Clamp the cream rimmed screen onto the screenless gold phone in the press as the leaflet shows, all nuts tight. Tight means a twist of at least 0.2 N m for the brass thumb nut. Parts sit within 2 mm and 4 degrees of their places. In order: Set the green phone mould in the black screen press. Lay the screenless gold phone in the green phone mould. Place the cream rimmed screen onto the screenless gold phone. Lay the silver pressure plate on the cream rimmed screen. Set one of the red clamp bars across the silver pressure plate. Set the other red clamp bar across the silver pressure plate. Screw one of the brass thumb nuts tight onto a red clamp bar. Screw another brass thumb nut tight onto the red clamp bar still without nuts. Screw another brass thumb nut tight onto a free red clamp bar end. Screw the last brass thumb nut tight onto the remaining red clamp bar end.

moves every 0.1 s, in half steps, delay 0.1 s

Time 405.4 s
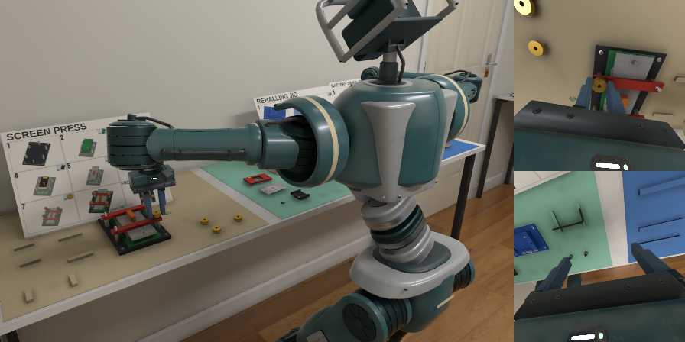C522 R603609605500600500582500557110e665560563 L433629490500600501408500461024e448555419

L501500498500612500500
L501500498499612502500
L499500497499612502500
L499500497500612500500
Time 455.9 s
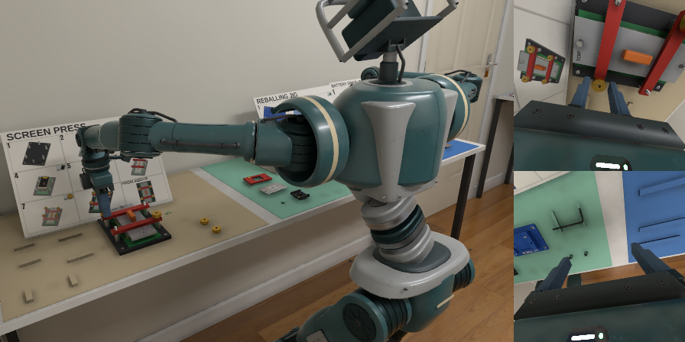C522 R603609605500600500582500557110e665560563 L396629493500600501565501424033e446557440

L500500500500384500500
L500500500500386500500e499494506
L500500500500390500500
L500500500500406500500
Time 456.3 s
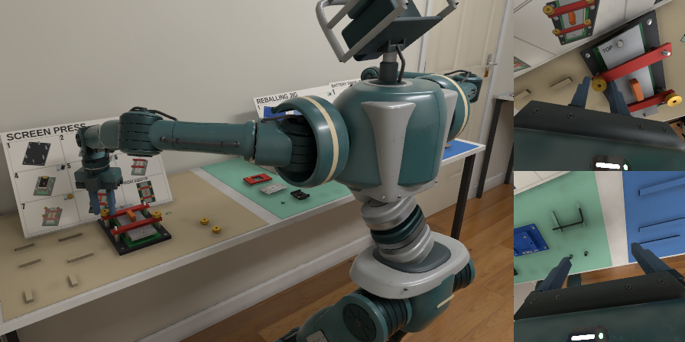C522 R603609605500600500582500557110e665560563 L396629493500600500600500503033e446557440

L500500500500444500500
hold
hold
L500500500501500498500
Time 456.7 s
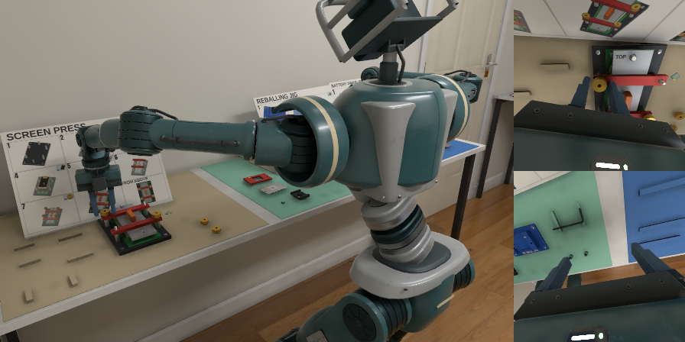C522 R603609605500600500582500557110e665560563 L396629493500600500593500537033e446556440

hold
hold
L500500500500500500481
hold
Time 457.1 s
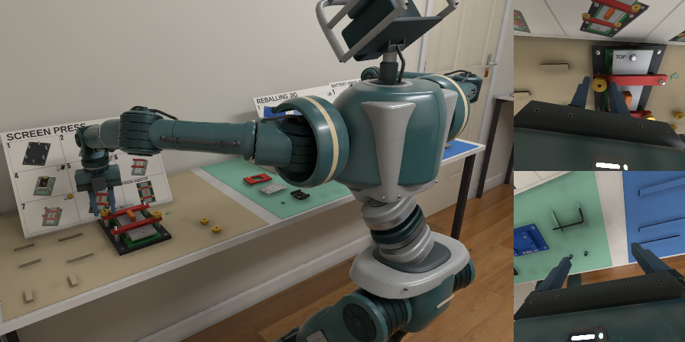C522 R603609605500600500582500557110e665560563 L396629493500600501593500537033e446556440

hold
hold
L500500500500508500500
L500500500500550500500
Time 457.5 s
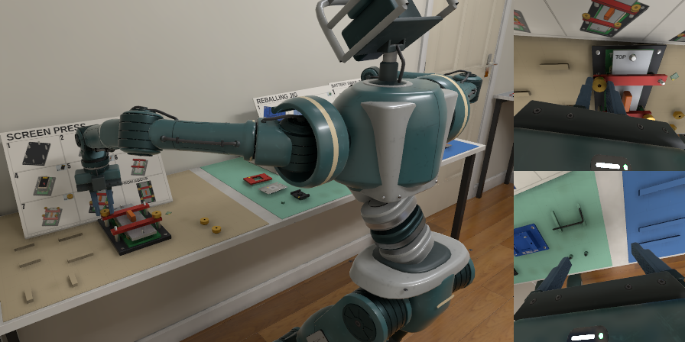C522 R603609605500600500582500557110e665560563 L396629493500600501593500536024e446556440

L500500500500592500500
L500500500500610500500
L500500500500614500500e503496499
L500500500500614500500
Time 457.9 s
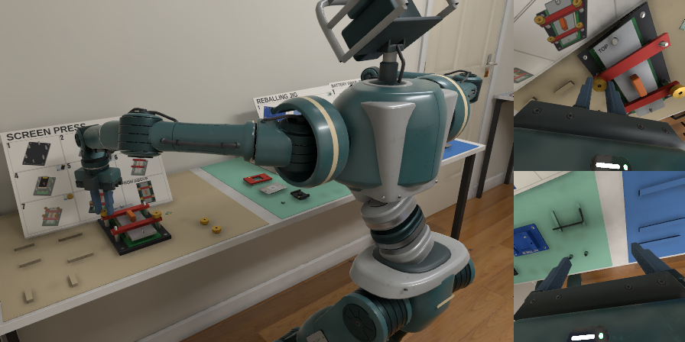C522 R603609605500600500582500557110e665560563 L396629493500600500595500469024e446557440

L502500501500614500500
L503500499500614500500
L503500499500616500500
L503500499500614500500
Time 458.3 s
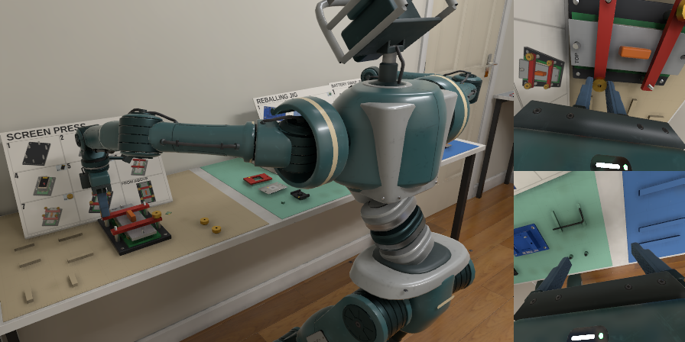C522 R603609605500600500582500557110e665560563 L396629493500600500537500407024e446557440

L503500499502614501500
L503500499500616500500
L503500499500616500500e501496498
L503500499500614500500
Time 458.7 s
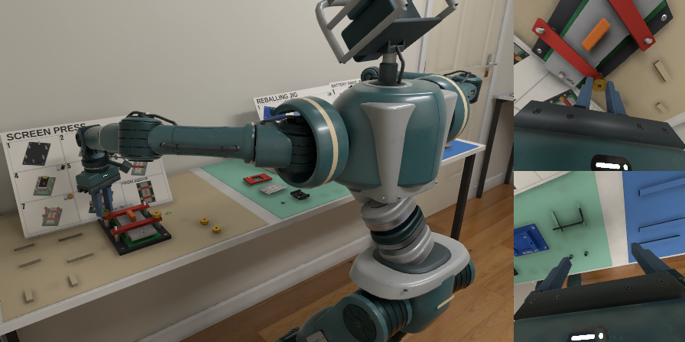C522 R603609605500600500582500557110e665560563 L396629493499600501452500412024e446559439

L503500499500614500500
L503500499500614500500
L501500498498614499500
L501500498498614499500
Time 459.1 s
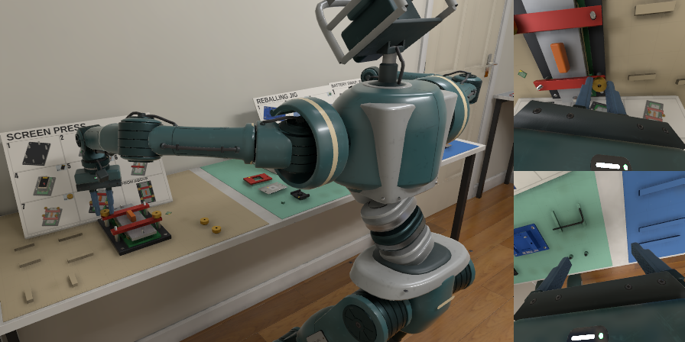C522 R603609605500600500582500557110e665560563 L396629494500600501402500480024e446559439

L501500498500616500500
L501500498500616500500
L501500498500614500500e500498500
L501500498500614500500
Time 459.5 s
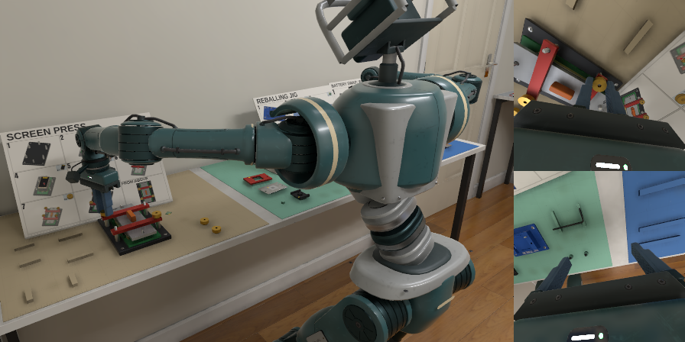C522 R603609605500600500582500557110e665560563 L396629493500600501422500563024e446560439

L501500498500614500500
L501500498500614500500
L501500498500616500500
L501500498500614500500
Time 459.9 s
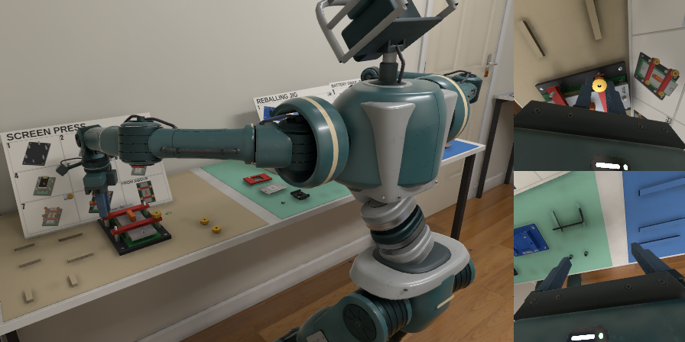C522 R603609605500600500582500557110e665560563 L396629493500600501499499600024e446561439

L500500500500606500500
L500500500500566500500
L500500500500524500500
hold
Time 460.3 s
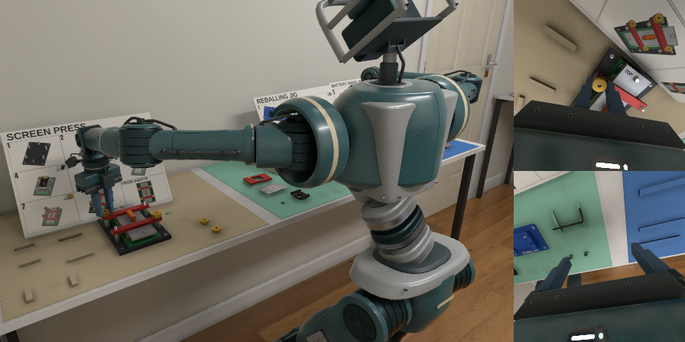C522 R603609605500600500582500557110e665560563 L396629493500600500556500583024e446562439

L500500500500504500500
hold
L500500500500504500510
hold
hold
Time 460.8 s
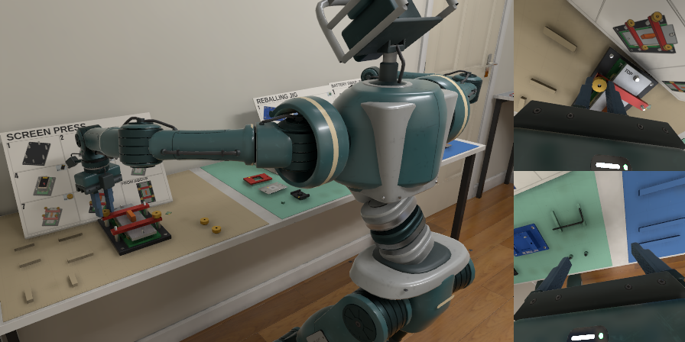C522 R603609605500600500582500557110e665560563 L396629493500600500557500582029e446562439

hold
hold
hold
Re501500498 L503480499500498500500e500484496
L509460500500494500505
